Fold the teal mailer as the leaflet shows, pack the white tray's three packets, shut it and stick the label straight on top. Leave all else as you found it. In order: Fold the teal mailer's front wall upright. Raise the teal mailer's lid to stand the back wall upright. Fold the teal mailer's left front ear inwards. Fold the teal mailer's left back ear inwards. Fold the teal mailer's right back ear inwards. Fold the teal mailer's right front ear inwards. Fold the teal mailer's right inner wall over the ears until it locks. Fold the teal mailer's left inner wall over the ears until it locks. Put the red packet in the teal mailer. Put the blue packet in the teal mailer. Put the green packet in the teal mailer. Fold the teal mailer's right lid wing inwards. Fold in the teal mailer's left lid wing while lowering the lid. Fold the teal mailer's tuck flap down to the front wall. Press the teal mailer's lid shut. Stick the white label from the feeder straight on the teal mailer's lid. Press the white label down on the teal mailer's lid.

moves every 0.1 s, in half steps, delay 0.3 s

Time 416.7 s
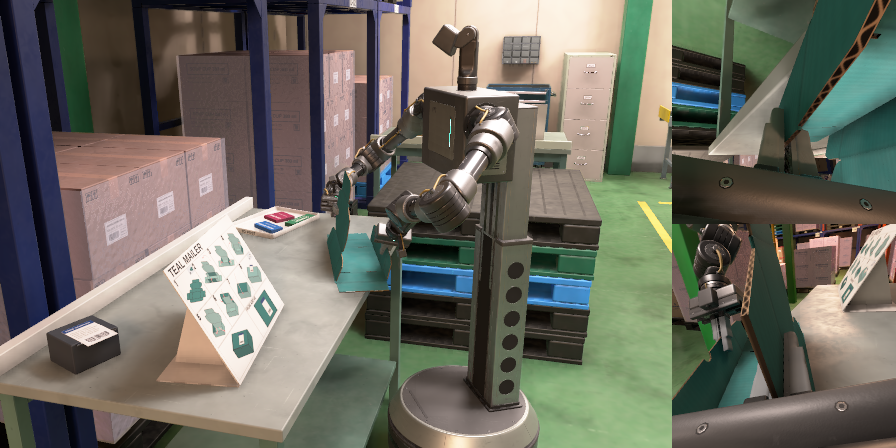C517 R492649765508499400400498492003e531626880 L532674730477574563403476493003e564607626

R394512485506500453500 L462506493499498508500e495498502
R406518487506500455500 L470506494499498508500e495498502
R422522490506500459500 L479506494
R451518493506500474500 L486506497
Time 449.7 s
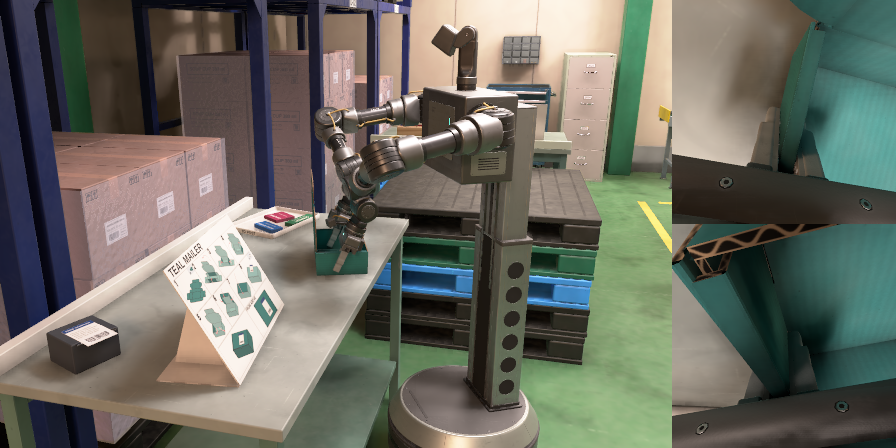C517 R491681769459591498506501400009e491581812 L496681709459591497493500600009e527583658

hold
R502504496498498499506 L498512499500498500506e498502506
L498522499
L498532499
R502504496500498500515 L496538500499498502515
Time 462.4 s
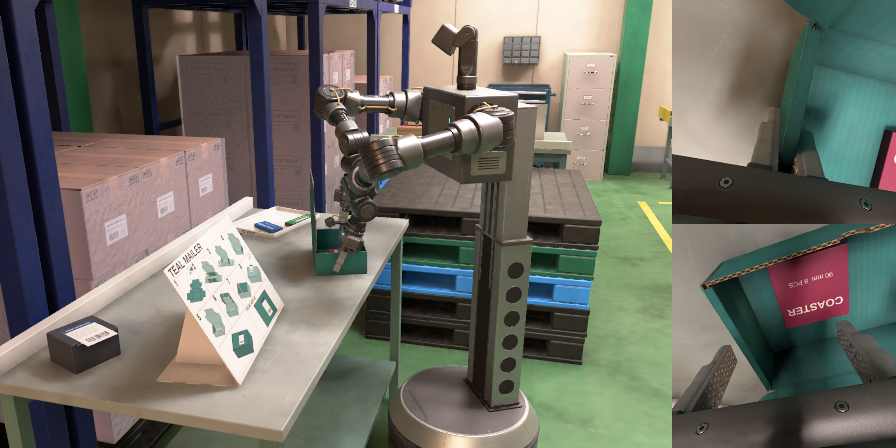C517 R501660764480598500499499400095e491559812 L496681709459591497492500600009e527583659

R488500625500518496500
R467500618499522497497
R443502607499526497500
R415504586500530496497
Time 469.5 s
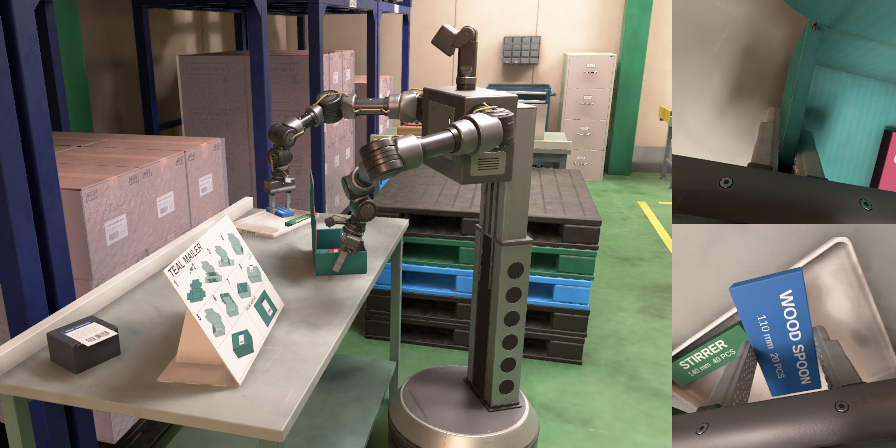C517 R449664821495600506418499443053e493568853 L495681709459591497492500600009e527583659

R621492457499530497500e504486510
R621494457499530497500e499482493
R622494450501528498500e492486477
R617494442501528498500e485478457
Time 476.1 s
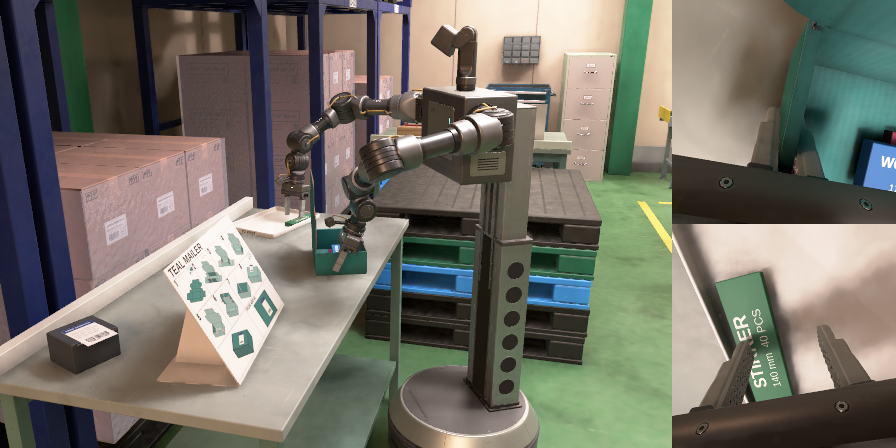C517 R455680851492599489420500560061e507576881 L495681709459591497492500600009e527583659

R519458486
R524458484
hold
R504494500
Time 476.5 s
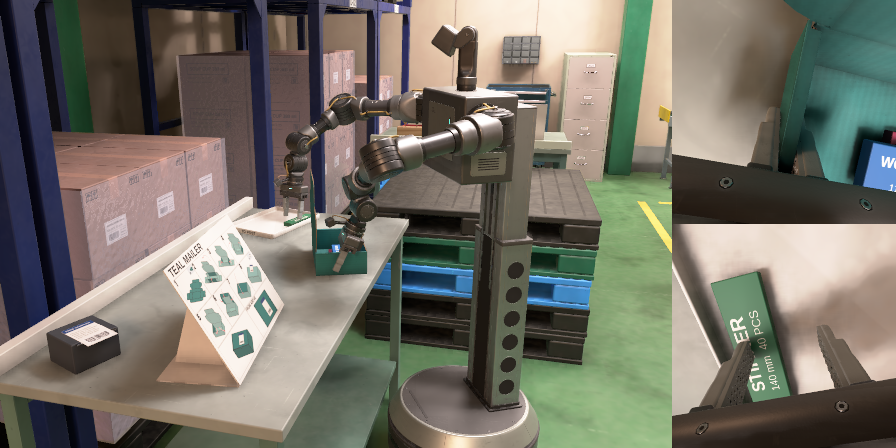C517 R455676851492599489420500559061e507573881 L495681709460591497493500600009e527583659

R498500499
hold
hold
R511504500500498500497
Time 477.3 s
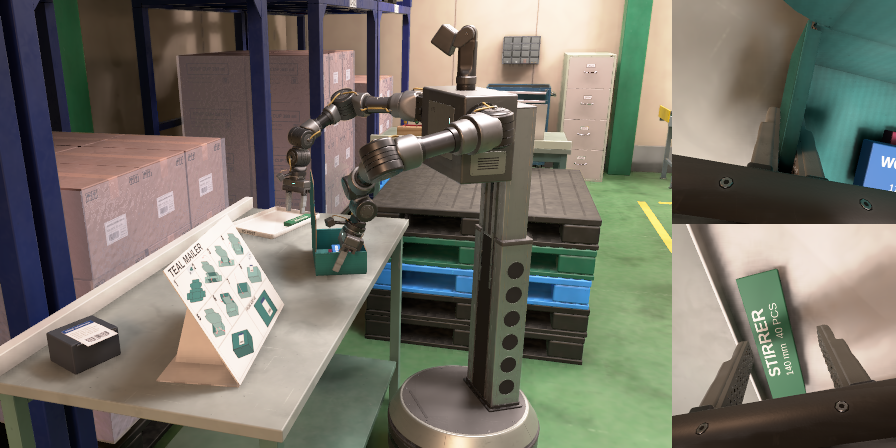C517 R458675850492599489419500559058e509572883 L495681709459591497492500600009e527583659

R503530499
R500524500
R500520500
R500512500
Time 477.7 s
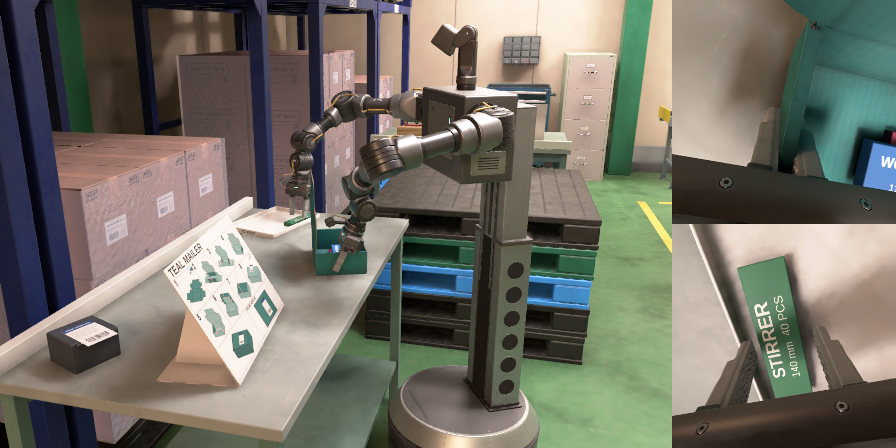C517 R459679850492599489419500559054e509575883 L495681709459591497492500600009e527583659

hold
hold
R500498500500500500497
hold
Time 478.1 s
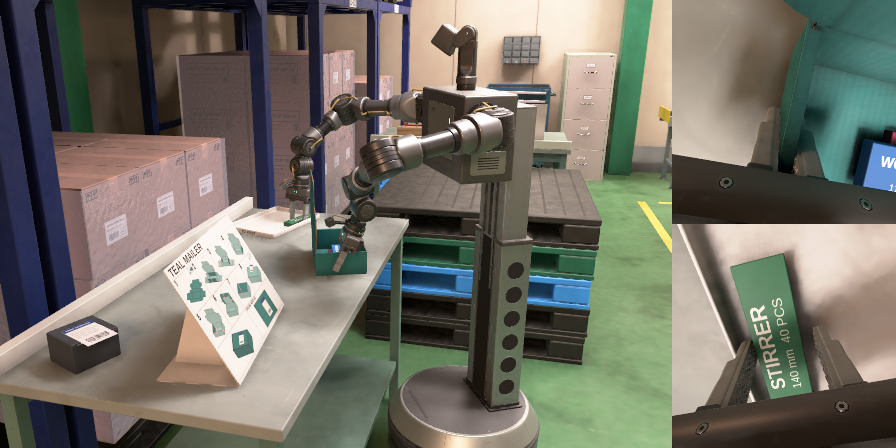C517 R459683849492599489419500559054e508577882 L495681709459591497492500600009e527583659

hold
R500500500500500500497
hold
R502500501500500500497
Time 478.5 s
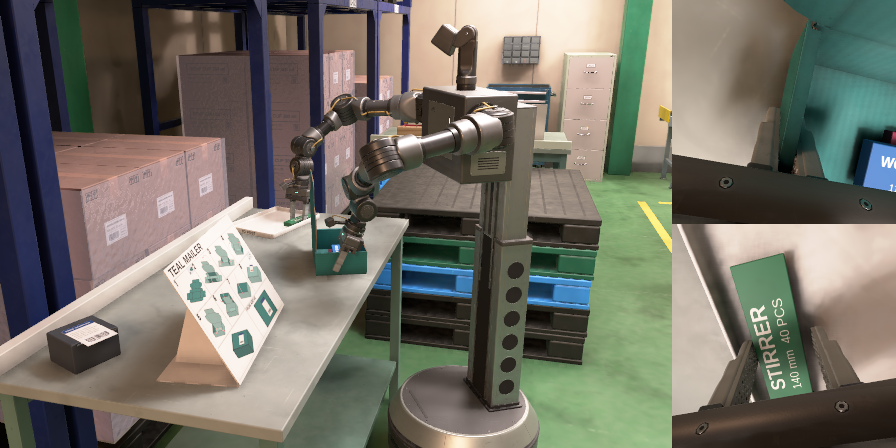C517 R459683850492599489419500559051e508577882 L495681709459591497492500600009e527583659

hold
R502500501500500500497
hold
R500500500500500500497
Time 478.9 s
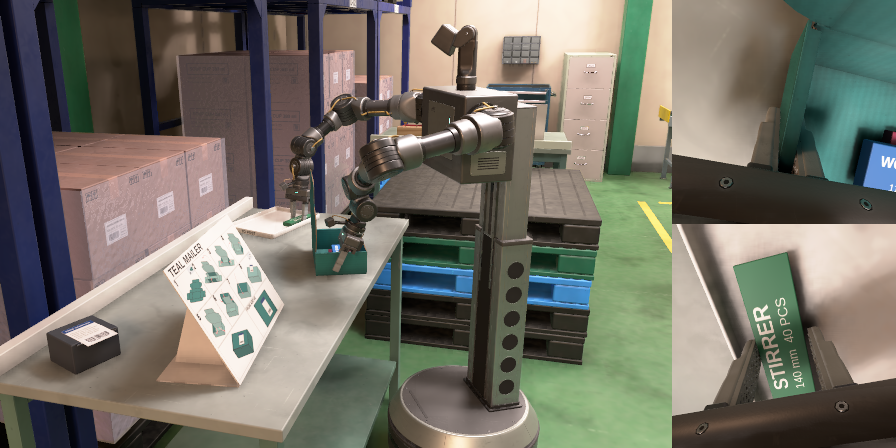C517 R460683850492599489419500559042e508577882 L495681709459591497492500600009e527583659

hold
R500500500500500500497
R501498498500500500497
R501494498500500500497
R500488500500500500497
R500474500500500500497
R500462500500500500497
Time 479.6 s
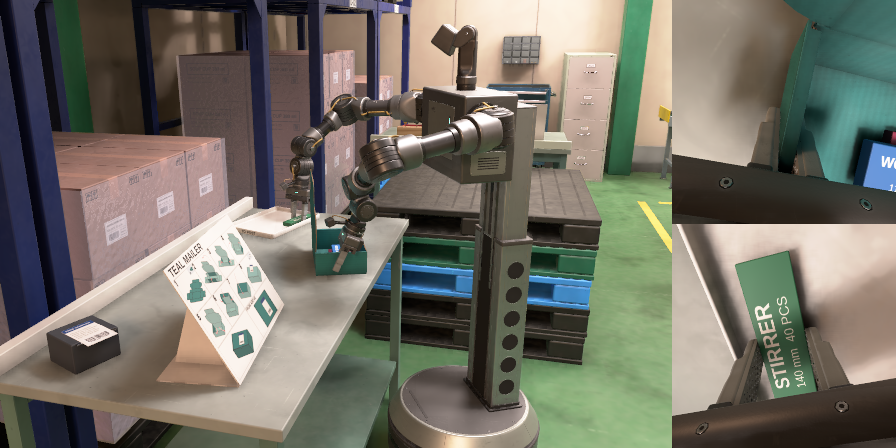C517 R460683850492599489419500559041e508576882 L495681709459591497492500600009e527583659

R498450499500500500497
R502450501500500500497
R500464500500500500497
R502484501500500500497
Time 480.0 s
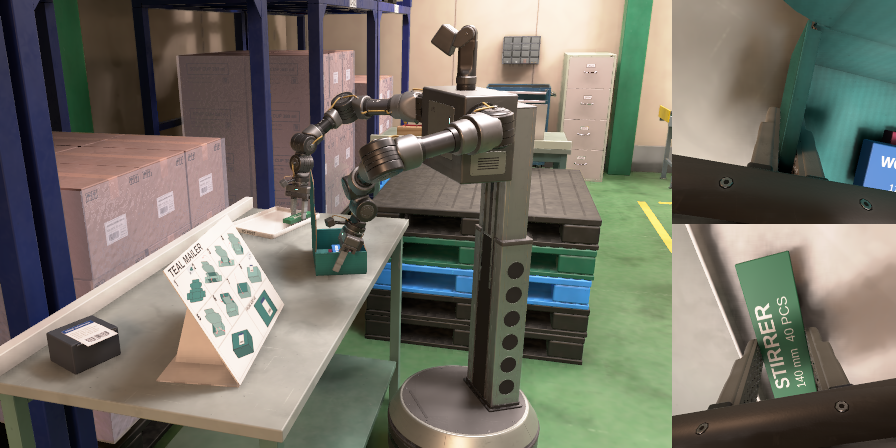C517 R460678850492599489419500559041e509573884 L495681709459591497492500600009e527583659

R500498500500500500497
R500500500500500500497
R501500498500500500497
R509492489500496500497
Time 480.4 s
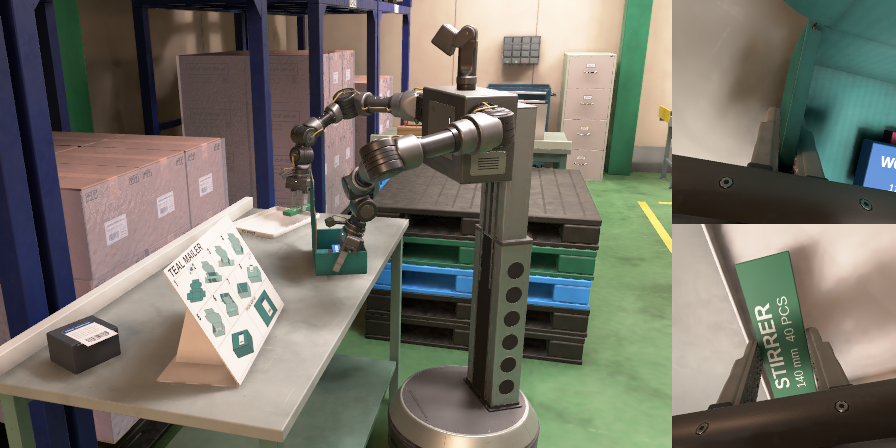C517 R460672850492599489419500559041e510571885 L495681709459591497492500600009e527583659

R520476472500492500497e501482503
R540460449500486500497e503472503 Le499500502
R557450428500480500497e502466501
R571454412500472500497
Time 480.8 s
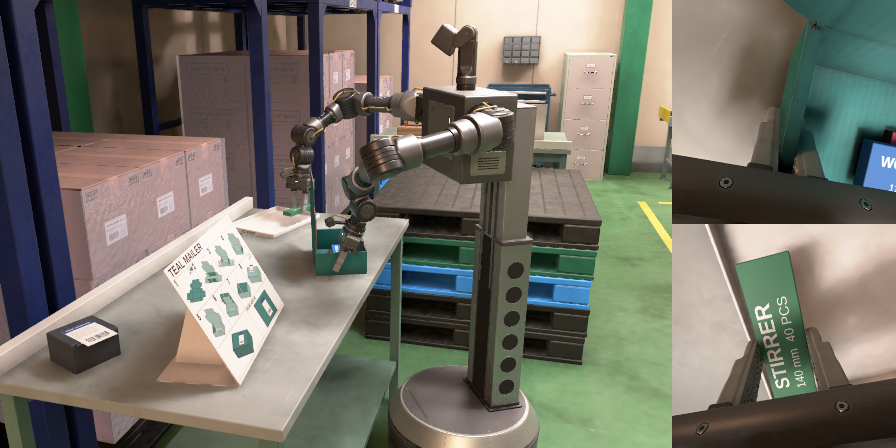C517 R461671848492599489418500557041e510570885 L495681709459591497492500600009e527583659

R576466404500468500497
R580480401501464498497
R582488400501464498500
R580492401499464497497e466492451
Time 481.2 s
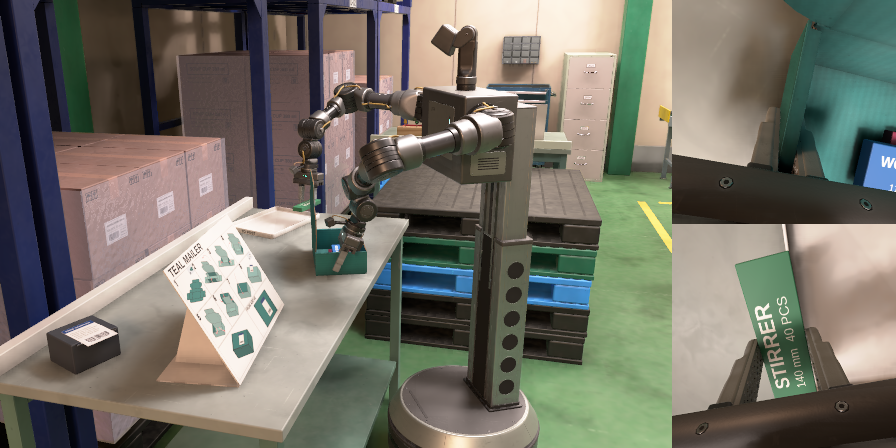C517 R475662831494599488409499541041e510565885 L495681709460591497492500600009e527583659

R578494398498464499500e460492438
R569494394498466499500e455492425
R561494387500470500500e449498408
R545496380500476500500e448500390
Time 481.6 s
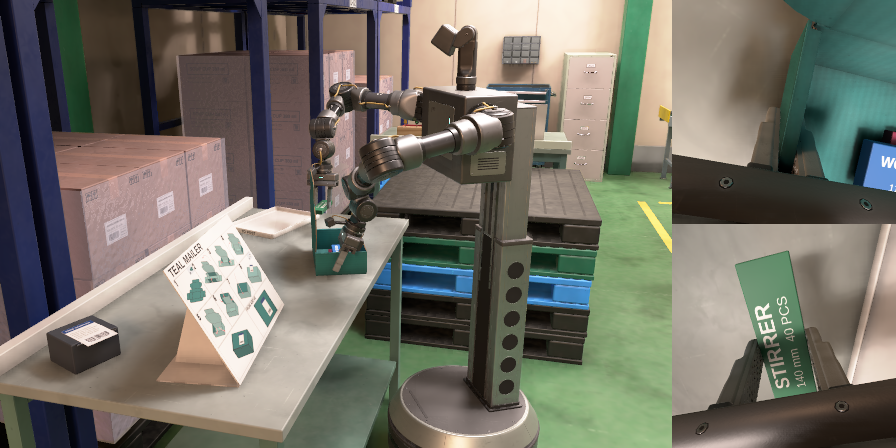C517 R489660812497599487402500519041e504563876 L495681709459591497492500600009e527583659

R532498375500482500500e450500378
R519500374500486500500e458500370
R511498373498488499500e468504372
R508500374498490499500e477504372
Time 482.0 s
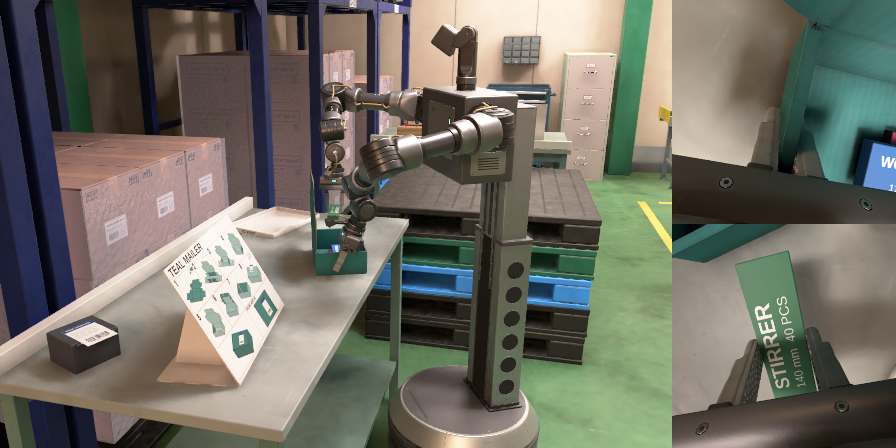C517 R497660793499599486400499505041e495563856 L495681709460591497492500600009e527583659

R507498373500492500500
R507498373500492500500
R507498373500492500500
R507518384500492500500
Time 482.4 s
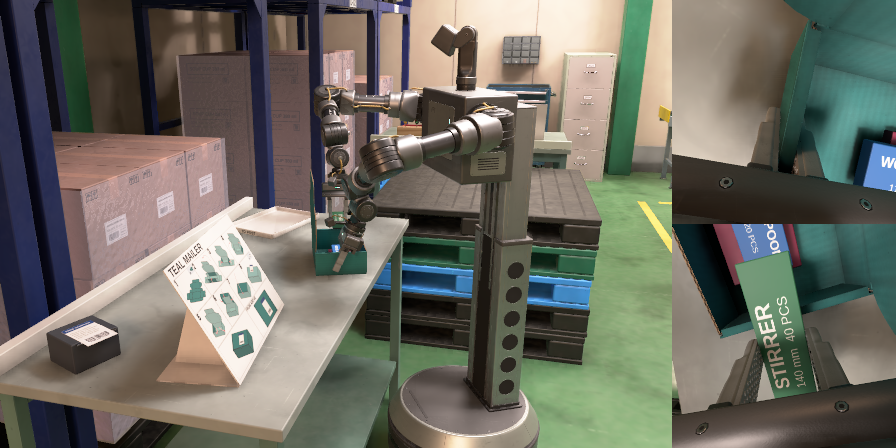C517 R499660769500599486400500498041e490563832 L495681709459591497492500600009e527583659

R505548403499494502500
R505568424497496501500e511554420
R503564439e513544436
R501548455e512536451
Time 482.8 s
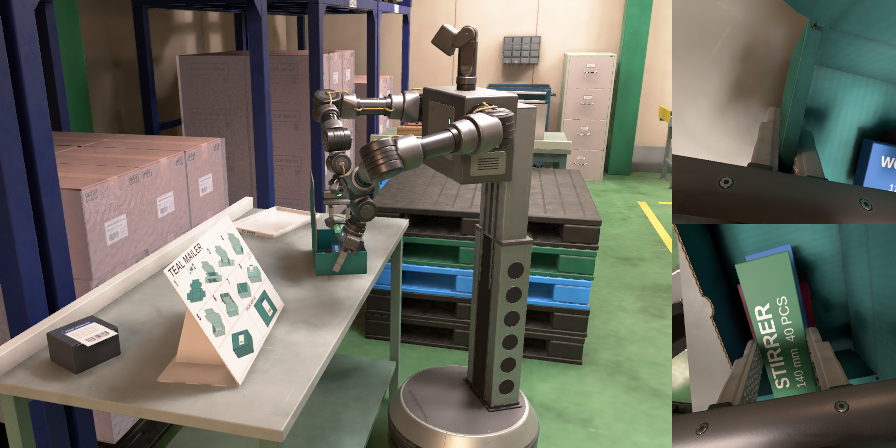C517 R501663747501599487400500493041e490568810 L495681709459591497492500600009e527583659

R502534475
R501522492500500500512
R500510500
hold
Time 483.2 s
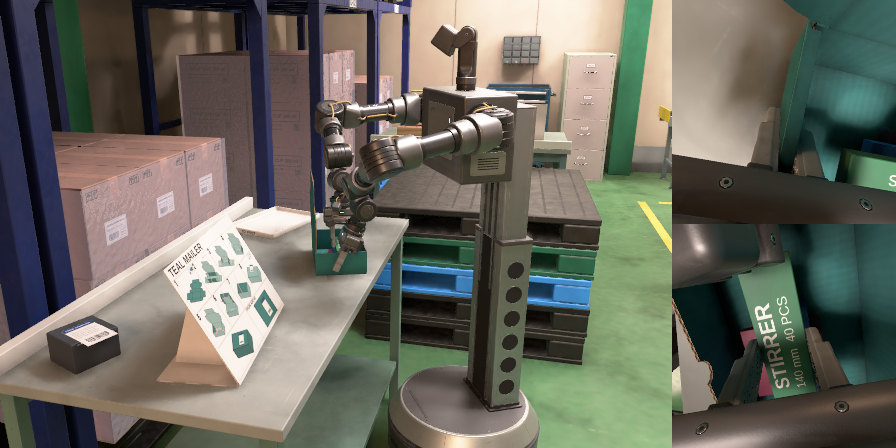C517 R501674738501599486400500492041e493575801 L495681709459591497492500600009e527583659

hold
hold
hold
R502486501
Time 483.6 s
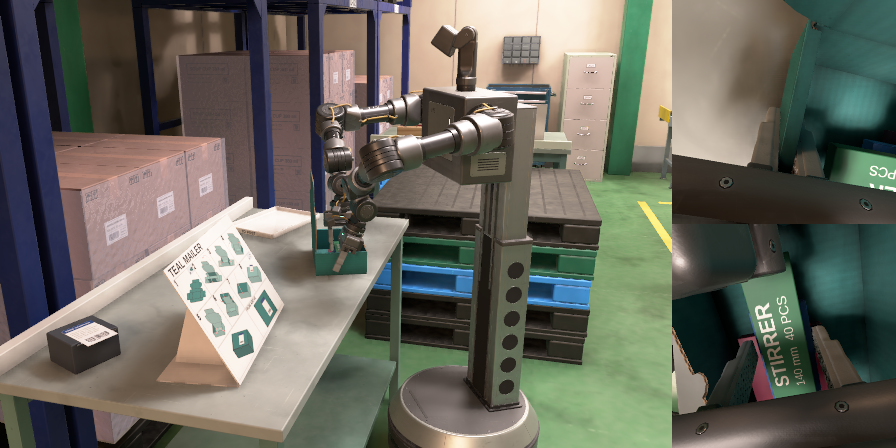C517 R501675738501599486400500492053e493576800 L495681709459591497492500600009e527583659

R501458503
R498432516496500500511
R495416539487500501500
R491426570476500501500e480454632
R489444595464500503500e487480685
R488464609458498502500
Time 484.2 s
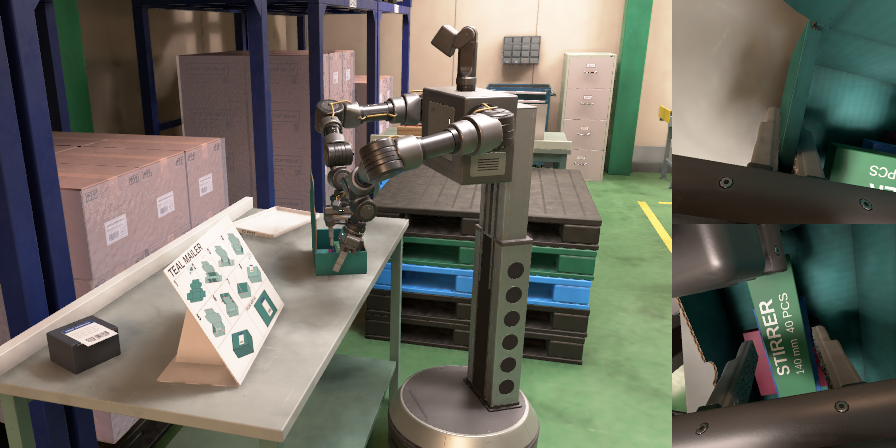C517 R501666739501599485400500492056e491570807 L495681709459591497492500600009e527583659

R489474612456498502500
R485476606456498502500
R481478600456498502500
R475478592454498501500
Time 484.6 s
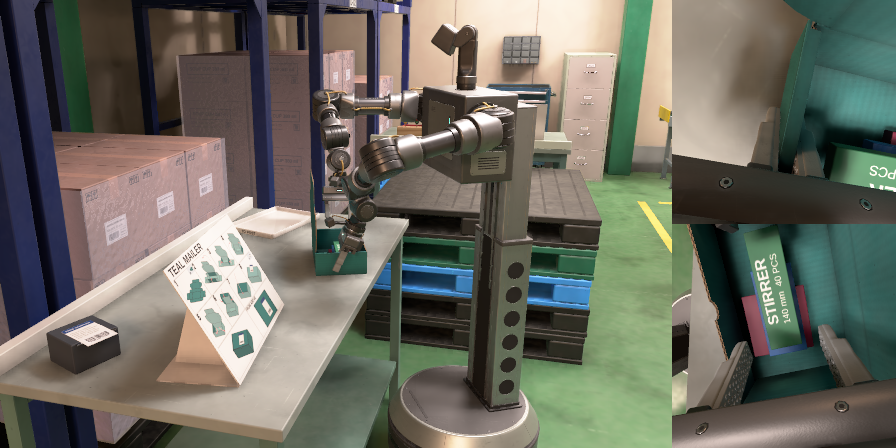C517 R499656756500593463400497492064e491569844 L495681709459591497492500600009e527583659

R473480586454496501500
R469480582454496503500
R464480578454496503500e585518599
R449480568454498503500e568518571
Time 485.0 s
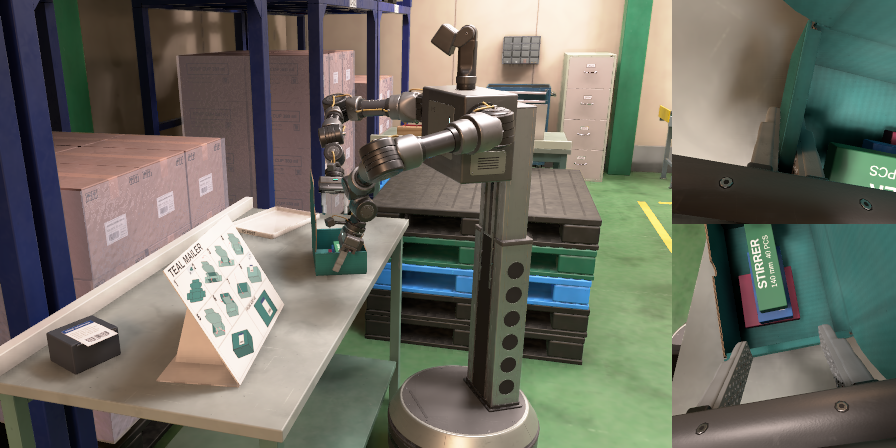C517 R494652777500576435401494492064e506577879 L495681709459591497492500600009e527583659

R428480548456496502500
R406480524460496503500
R386482499464496503500
R383486474469496502500
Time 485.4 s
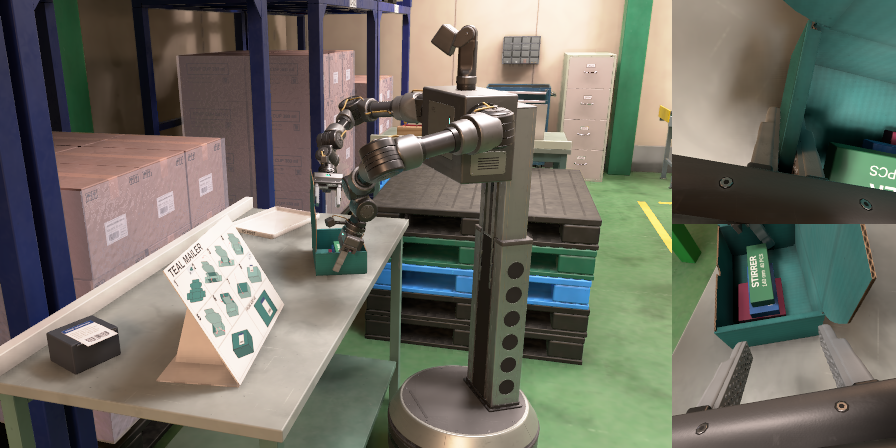C517 R485648789501554416401490492064e519581894 L496681709459591497492500600009e527583659

R390488457471496501500
R423490445478498502500
R472494437
R508498445
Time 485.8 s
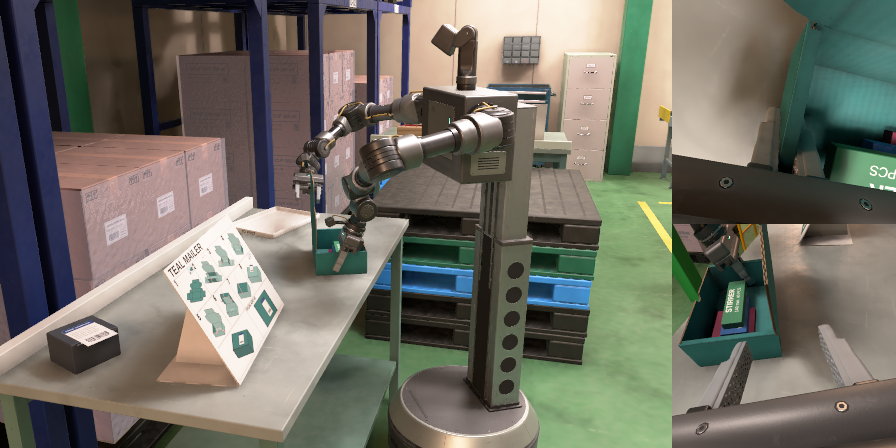C517 R467645788503538407401487492064e512588885 L495681709459591497492500600009e527583659

R515498467
hold
hold
R500500500
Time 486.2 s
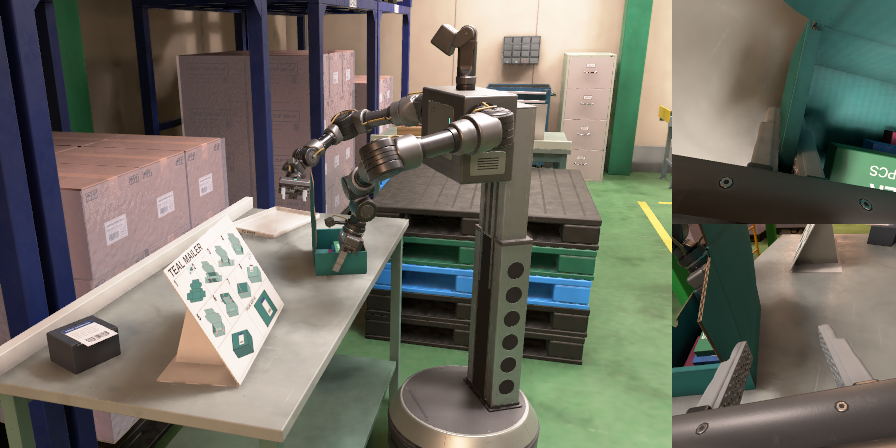C517 R461644778503530405401486492064e509592878 L495681709459591497493500600009e527583659

R503500499
R517502501e503494508
R536504502
R558506502
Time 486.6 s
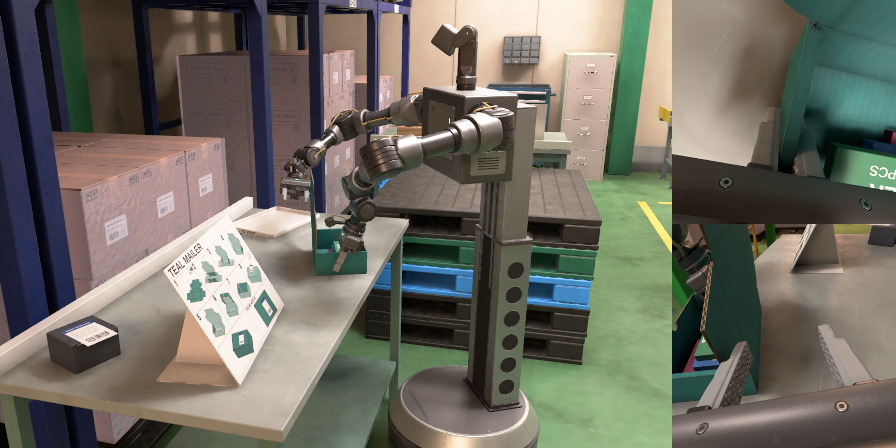C517 R461644777503530405401486492064e509592878 L495681709459591497492500600009e527583659

R570506498
R574508487
R572504471
R557502450
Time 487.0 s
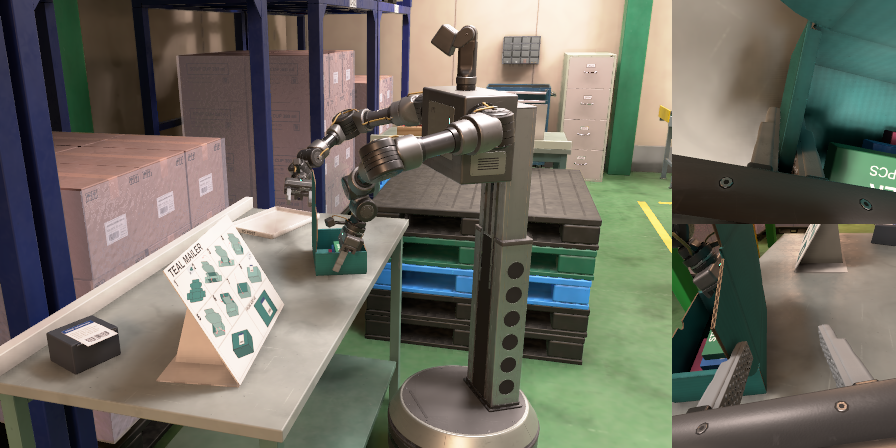C517 R470645777503531405401486493063e512591883 L495681709460591497493500600009e527583659

R539500432
R511500425e469512455
R492498425501500498463
R484490439500500494500
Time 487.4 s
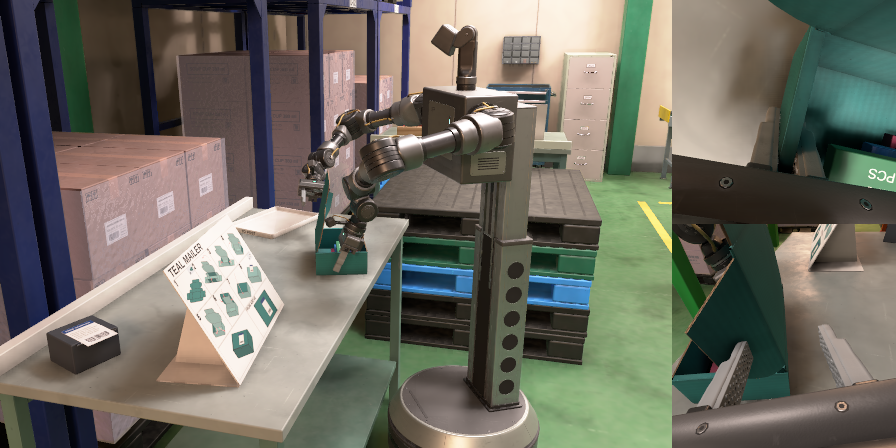C517 R480646772503531405401486493063e513594883 L496681709459591498494500600010e528583658

R488482456500500489500
R491476468502500486500
R494476472502500486500
R496482479500500489497
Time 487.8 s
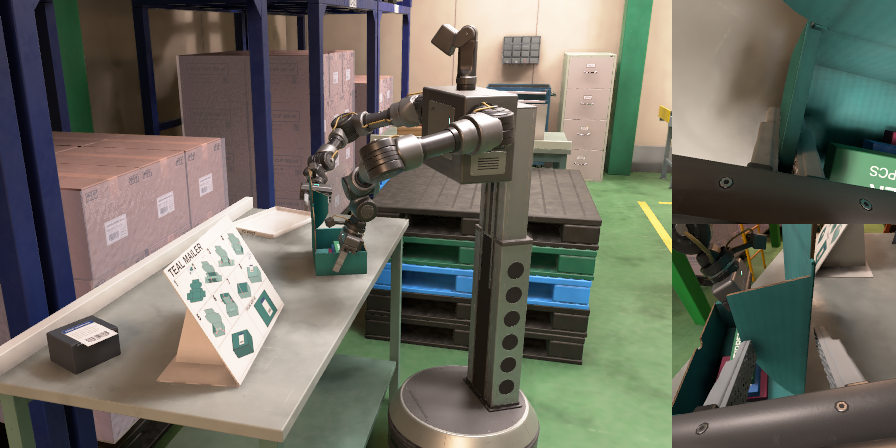C517 R480645760504531405401488492042e507595875 L495681709459591497492500600009e527583659

hold
hold
R502500501500502500476
hold
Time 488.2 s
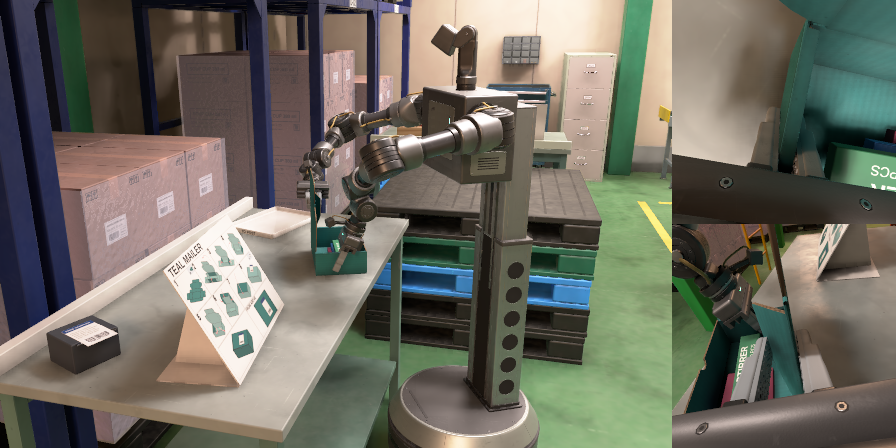C517 R479642755507531405400496492025e505594872 L495681709459591497492499600009e527583658

hold
hold
hold
hold
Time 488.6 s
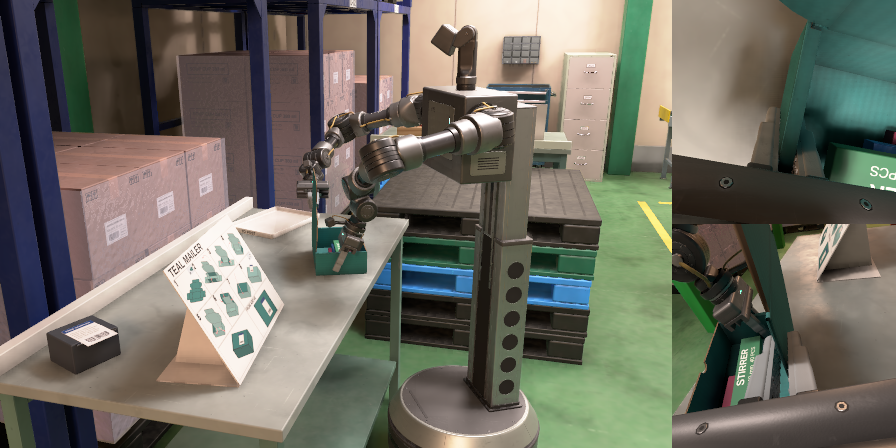C517 R479641755507531405400497492008e505594872 L495681709459591498493499600009e527583658

L500500500497498501517
hold
hold
L501500498498500499500
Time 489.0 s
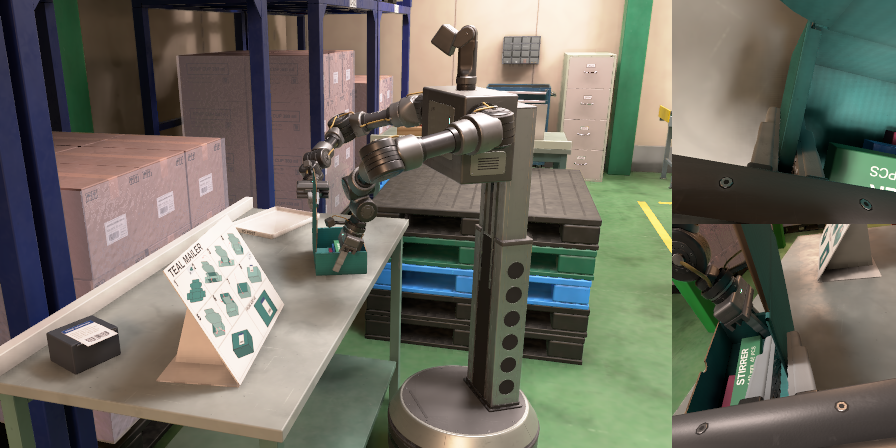C517 R479642755507531405400497492008e505594872 L495681709459591498493499600009e527583658

L503496499
L511474500500496500500
L523448503502490501500
R500498500 L535418504504486500500
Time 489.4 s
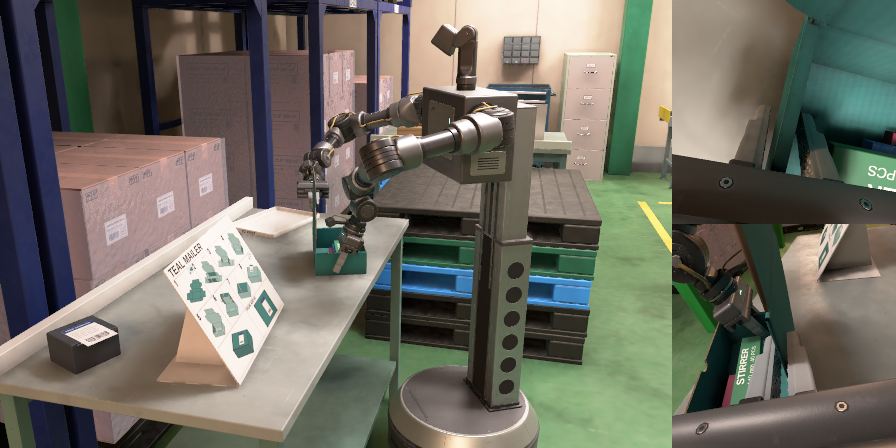C517 R479642755506531405400497492008e505594872 L495681709459591496492500600026e527583659

L544402503505482498474
L535412495513480490500e503424482
L521440487519482480500
L503468477527484472500
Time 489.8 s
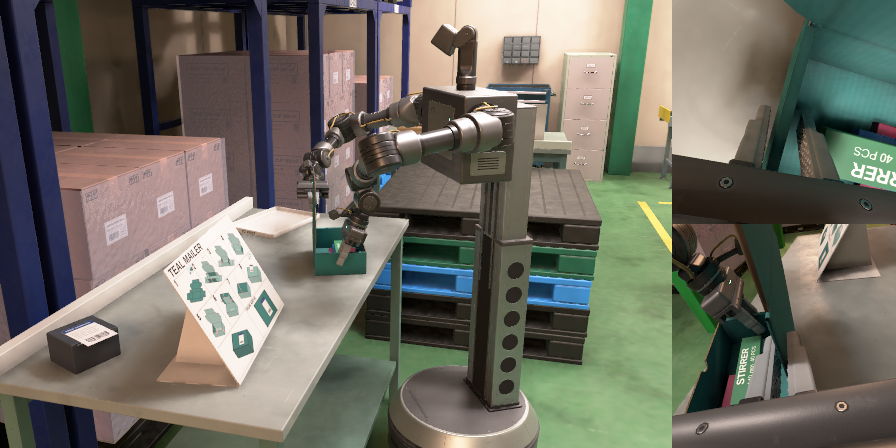C517 R479642755506531405400497492008e505594872 L501668710460591495484498599026e526574659

L495482474530486469500
L492490473531488467500
L491492475531488467500
L490490477530488469500
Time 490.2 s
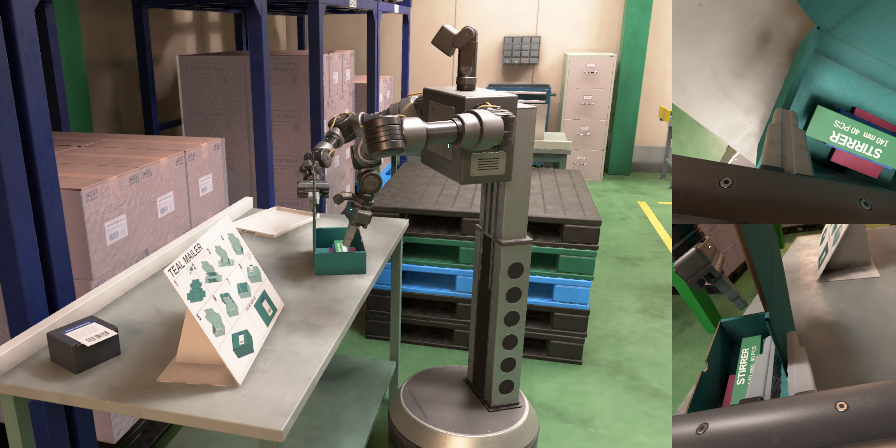C517 R479641755506531405400497492008e505594872 L503659707473596505473487595000e532567649

L491490475530488469500
L493488475530488469500
L493490475531488467500
L490488477530488469500
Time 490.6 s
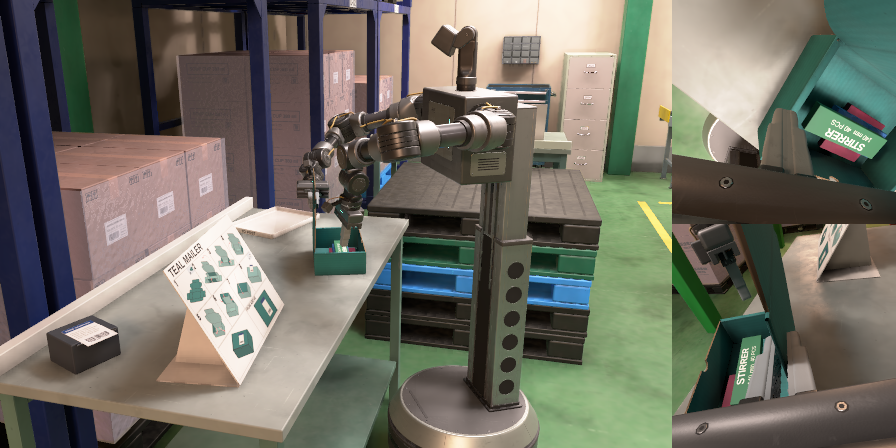C517 R479641755506531405400497492008e505594872 L501657702492597523462476589000e539568638

R500500500 L488488476530488469500
L487484473527484470500
L485482472527480472500
L479478472525474476500
